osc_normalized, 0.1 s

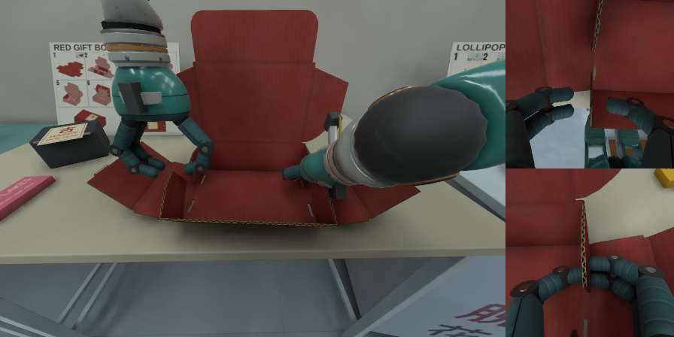R 481 -116 22, 70 2 -71, 0 -100 -2, 0, tips 0 -10 129, 12 5 130, -12 5 131. L 412 126 82, -8 0 -100, -4 -100 0, 37, tips 0 28 129, 12 -26 130, -12 -26 130. Base. Head 0 35. Camera 196 0 243, 82 0 -57, 0 -100 0

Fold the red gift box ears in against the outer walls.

[0.000, 0.000, 0.000, 0.000, 0.000, 0.000, 1.00, 0.000, 0.000, 0.000, 0.000, 0.000, 0.000, 0.000, 0.000, 0.000, -0.001, 0.000, -0.060, 0.000, 0.000, 0.000, 0.42, 0.000, 0.000, 0.000, 0.000, 0.000, 0.000, 0.000, 0.000, 0.000, 0.000, 0.000, 0.000, 0.000, 0.000]
